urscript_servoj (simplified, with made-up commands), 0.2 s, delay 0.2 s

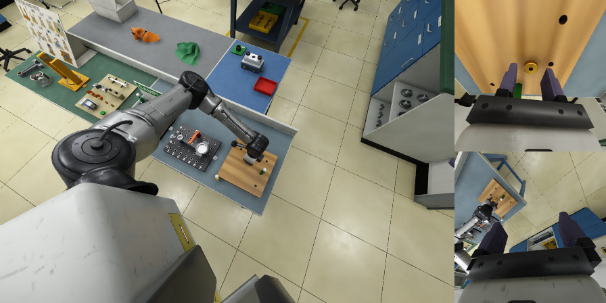R joints 117 29 -98 84 113 -98 55, 555 -146 566, 0 0 -100, 0 -100 0, 94. L joints 58 41 -98 101 59 -68 0, 427 188 54, 0 0 -100, 93 37 0, 45. Torso joints 491. Base. Head 57 69. Camera 190 47 794, 20 30 -93, 84 -54 0
right: servoj([2.0453, 0.5116, -1.7095, 1.4682, 1.9703, -1.7102, 0.9557])
right: rq_move(0)
left: servoj([1.0134, 0.7080, -1.7160, 1.7699, 1.0219, -1.1908, 0.0073])
left: rq_move(133)
set_torso([0.491])
set_base([0.000, 0.000, 0.0000])
set_head([1.0007, 1.2013])

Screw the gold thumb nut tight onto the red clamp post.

left: servoj([0.9951, 0.6748, -1.7079, 1.7206, 1.0151, -1.1777, 0.0407])
set_head([0.9988, 1.2011])
